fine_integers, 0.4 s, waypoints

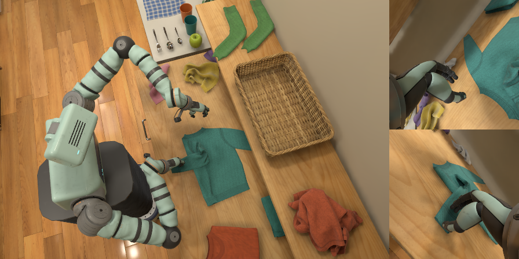R 407 -54 823, 0 0 -100, 99 17 0, 34, tips 13 16 104, 18 63 105, 4 62 105. L 577 108 963, 0 0 -100, -99 13 0, 35, tips 13 -15 104, 18 -63 105, 3 -63 105. Base. Camera 447 -425 2130, 7 37 -93, 96 -27 -4
40694,-5430,82262,20257,23965,-45,3372,1306,1617,10426,1781,6258,10538,364,6242,10516,57667,10768,96306,-20759,23580,-7,3481,1250,-1539,10446,1779,-6288,10535,345,-6272,10498,0,0,0

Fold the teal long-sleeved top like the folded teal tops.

40742,-5412,81211,20261,23963,-6,3398,1302,1629,10427,1784,6252,10541,363,6235,10519,57639,10724,96316,-20826,23518,-12,3496,1255,-1549,10448,1797,-6310,10541,348,-6253,10493,40,12,4
